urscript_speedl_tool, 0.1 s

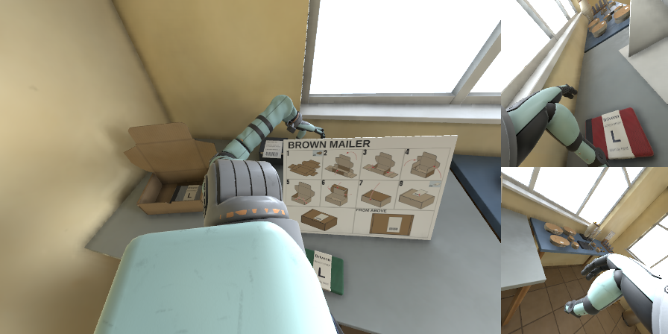R 413 282 -218, 11 97 23, 92 -19 34, 53, tips 13 7 105, 17 72 105, 3 72 105. L 175 474 572, 3 99 -12, -96 0 -27, 81, tips 13 31 89, 18 -110 90, 3 -110 91. Base. Head 83 44. Camera 578, -8 71 70, 99 12 0

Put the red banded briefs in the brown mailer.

speedl(in_tool([-0.002, 0.005, 0.003, 0.00, 0.00, 0.00]), a=5) # right
rq_move(88) # right
set_thumb([0.000, 0.000, 0.000]) # right
set_index([0.000, 0.000, 0.000]) # right
set_middle([0.000, 0.000, 0.000]) # right
speedl(in_tool([-0.009, 0.002, 0.119, -0.11, -0.12, 0.33]), a=5) # left
rq_move(0) # left
set_thumb([0.000, 0.019, -0.008]) # left
set_index([0.000, -0.010, 0.000]) # left
set_middle([0.000, 0.000, 0.010]) # left
set_base([0.000, 0.000, 0.00])
set_head([0.00, 0.00])
